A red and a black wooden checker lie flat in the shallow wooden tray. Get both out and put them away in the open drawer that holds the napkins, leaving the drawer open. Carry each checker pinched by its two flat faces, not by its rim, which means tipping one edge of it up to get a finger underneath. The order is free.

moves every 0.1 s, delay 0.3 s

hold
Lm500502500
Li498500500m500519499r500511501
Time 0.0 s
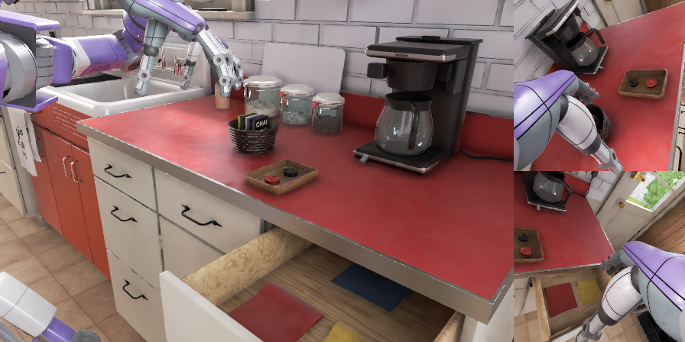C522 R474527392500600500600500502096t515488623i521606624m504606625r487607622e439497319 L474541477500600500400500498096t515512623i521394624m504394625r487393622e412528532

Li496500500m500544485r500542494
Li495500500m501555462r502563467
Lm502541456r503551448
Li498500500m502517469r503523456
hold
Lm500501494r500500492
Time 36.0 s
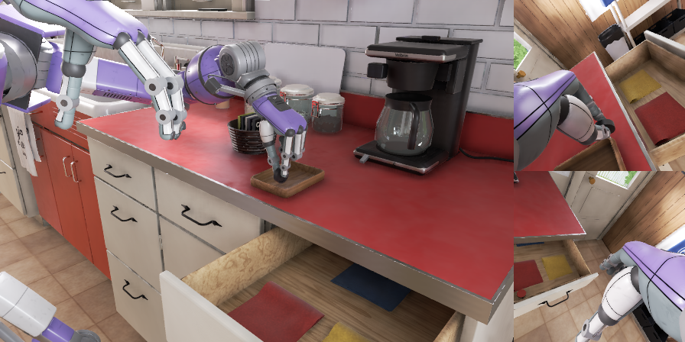C522 R466527348500600500599500486096t515488623i521606624m504606625r487607622e408512291 L509571420502600498427503569000t515466625i517447626m506456564r490459558e449548494

L481522457511501511500
L485533466509500509500
L489542475506500506500
L493549486505500505500
L497551493504500504500
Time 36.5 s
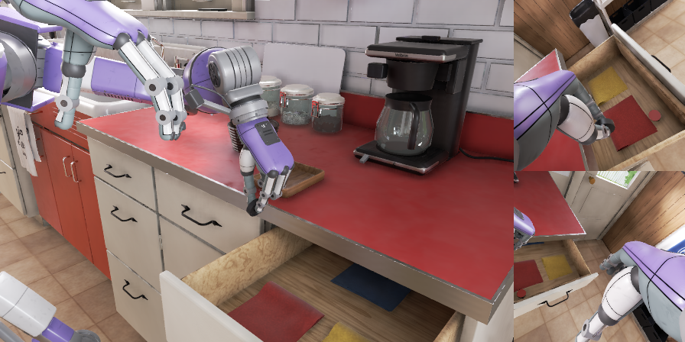C522 R466527348500600500599500486096t515488623i521606624m504606625r487607622e408511291 L498583396482597517430476567000t515465625i516446626m506455564r490458557e456546471

L500552497504500504500e495517489
L500552499503500504500
L501545500503500503500
L500540500503500502500
L500530499
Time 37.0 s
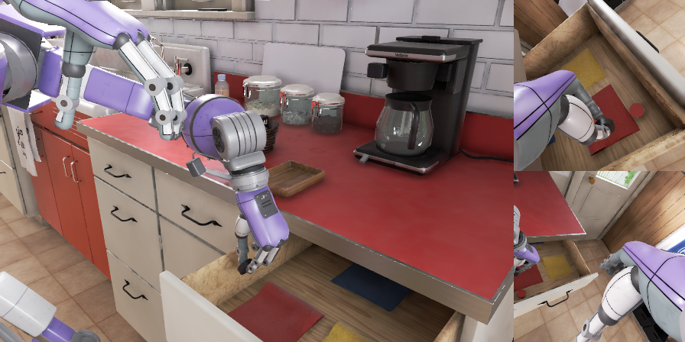C522 R466527348500600500599500486096t515488623i521606624m504606625r487607622e408512291 L496610394474594524433465565000t515465625i516446626m506455564r490458557e454556463

L500522500
L500515500500500500500
L500510500
hold
hold
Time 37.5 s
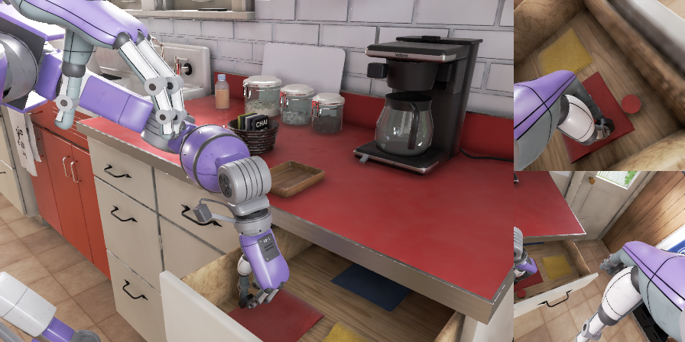C522 R466527348500600500599500486096t515488623i521606624m504606625r487607622e408512291 L496622394473593526433462564000t515465625i516446626m506455564r490458557e451562458

L500500500
hold
Lt502492498i501507498
L501500500t501497499i500503499
L501500499t500501500i500499500
L502499498
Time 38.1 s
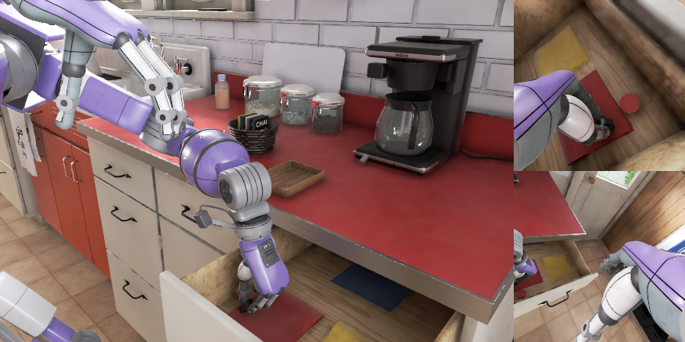C522 R466527348500600500599500486096t515488623i521606624m504606625r487607622e408512291 L496624394473593526433462564000t515465625i516446626m506455564r490458557e451562458

L503499497t500502500i500498500
L504499496t500502500i500498500
L504499496t500505500i499494500m500500501r500500501
L504497496t500509499i499488499m500499503r500502505
L503495497t500513499i499485499m500501507r500501505
